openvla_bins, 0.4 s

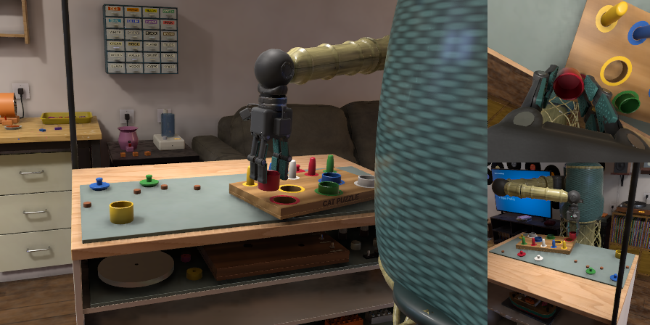R 58 22 1075, -4 97 24, 82 -11 56, 48. Camera 380, 2 -97 -24

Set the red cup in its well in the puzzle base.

155 136 129 128 128 128 85
